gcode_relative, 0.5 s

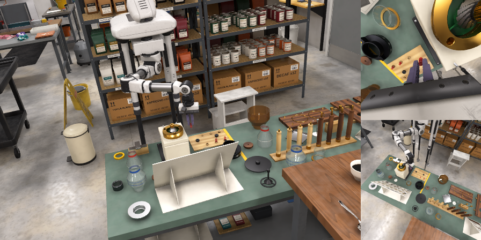R 751 116 202, -1 0 -100, -30 -95 0, 10. Base. Camera 2341 -200 1117, -87 14 -48, 22 97 -12

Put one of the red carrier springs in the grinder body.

G91 G1 X17.3 Y-63.7 Z54.1 A-0.1 B0.1 C2.0 S0.4
